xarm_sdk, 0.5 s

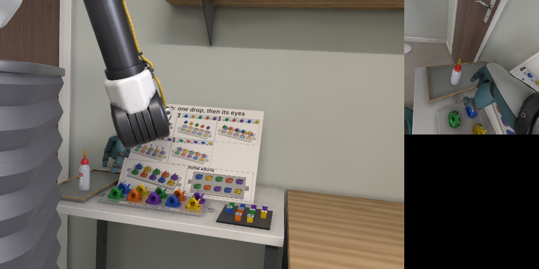R 465 -232 84, -5 34 -94, 91 41 11, 29, tips 15 16 124, 15 77 126, 6 44 74, -10 40 66, -21 39 60. Base. Camera -623 -263 336, 97 -21 -13, -21 -98 6
arm.set_servo_cartesian([465.3, -231.9, 84.1, 173.6, -19.1, 116.5])
arm.set_gripper_position(255)
arm.move_thumb(14.6, 16.4, 124.5)
arm.move_index(14.7, 76.9, 125.7)
arm.move_middle(6.3, 43.5, 74.3)
arm.move_ring(-9.6, 40.3, 65.8)
arm.move_little(-21.5, 39.4, 59.6)
base.move(0.0, 0.0, 0.0)

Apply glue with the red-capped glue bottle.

arm.set_servo_cartesian([471.2, -204.6, 92.3, 173.1, -43.1, 91.7])
arm.set_gripper_position(253)
arm.move_thumb(14.7, 16.5, 124.5)
arm.move_index(14.6, 76.9, 125.6)
arm.move_middle(6.3, 43.6, 74.5)
arm.move_ring(-10.0, 40.4, 65.4)
arm.move_little(-21.3, 39.4, 59.3)
base.move(0.0, 0.1, 0.0)
